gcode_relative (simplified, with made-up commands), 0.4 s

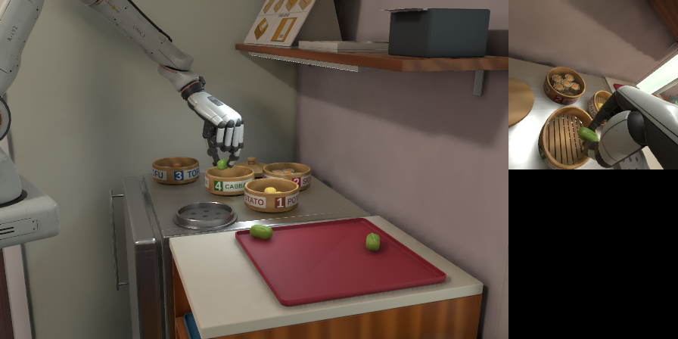R 660 -22 96, 0 1 -100, 49 -87 -1, 9, tips 21 44 177, 23 85 178, 9 63 92, -14 60 82, -31 58 74. Base. Camera -117 -1175 440, 59 77 -26, 79 -61 0

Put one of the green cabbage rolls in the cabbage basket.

G91 G1 X0.0 Y-0.2 Z-9.0 A0.0 B0.0 C0.0 S0.0
M100 (thumb) 1.3 0.5 -0.5
